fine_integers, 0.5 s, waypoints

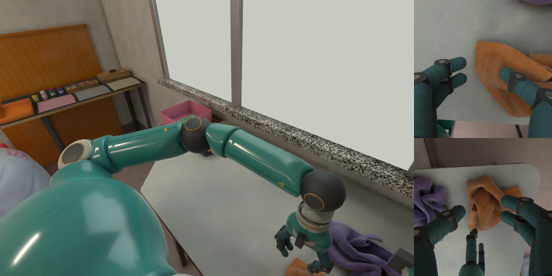R 375 -419 169, 1 2 -100, -100 0 -1, 45, tips 0 -31 145, 12 30 147, -12 30 147. L 405 -260 65, 0 0 -100, 5 -100 0, 42, tips 0 30 146, 12 -29 147, -12 -29 147. Base. Camera 106 -339 598, 49 67 -56, 77 -64 -8
37502,-41858,16897,-22054,22147,95,4464,0,-3135,14545,1151,3049,14653,-1152,3028,14654,40494,-25987,6524,-31399,-746,15,4182,0,3009,14557,1152,-2877,14692,-1151,-2890,14693,0,0,0

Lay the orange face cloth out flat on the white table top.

37500,-41847,16900,-22053,22149,96,4430,0,-3108,14541,1151,3119,14635,-1151,3096,14637,40461,-26056,2037,-31397,-111,32,4102,0,3021,14556,1152,-2846,14693,-1152,-2847,14687,-2,21,0
